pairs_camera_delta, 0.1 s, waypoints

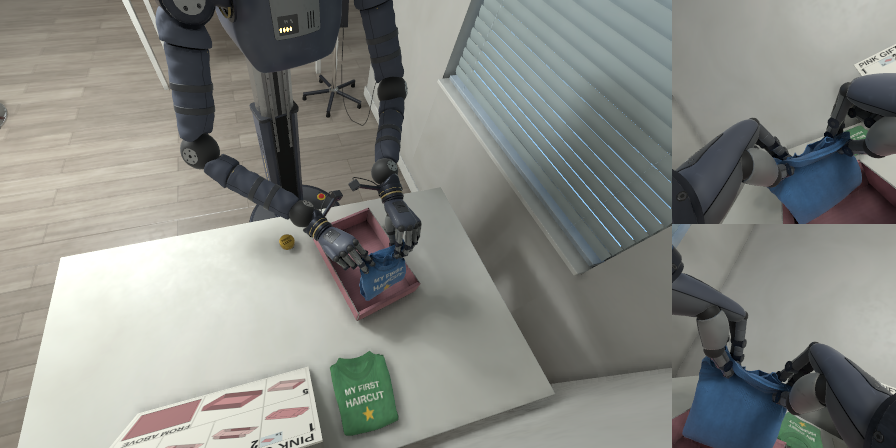R 81 105 780, 66 71 25, 31 4 -95, 2, tips 14 32 126, 26 49 125, 2 50 126, -10 43 56, -22 42 51. L 158 75 803, -1 95 32, -39 -30 87, 1, tips 13 -37 125, 18 -53 126, 4 -53 127, -13 -47 121, -28 -49 109. Base. Camera 1677, 5 -53 -85

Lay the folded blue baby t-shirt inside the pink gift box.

R: position x=+2 y=+13 z=+12 rotation rx=+1.5 ry=-0.6 rz=+0.8 grip=-2 thumb thumb_x=+4 thumb_y=+28 thumb_z=-10 index index_x=-5 index_y=-11 index_z=-5 middle middle_x=+4 middle_y=-10 middle_z=-6 ring ring_x=+0 ring_y=+0 ring_z=+0 little little_x=+1 little_y=-1 little_z=+0 | L: position x=+2 y=+13 z=+11 rotation rx=+1.5 ry=-0.8 rz=+0.6 grip=-1 thumb thumb_x=+4 thumb_y=-25 thumb_z=-10 index index_x=+1 index_y=+15 index_z=-6 middle middle_x=+0 middle_y=+8 middle_z=-4 ring ring_x=+0 ring_y=+0 ring_z=+0 little little_x=+0 little_y=-1 little_z=+0 | base forward=+0 left=+0 turn_left=+0.0
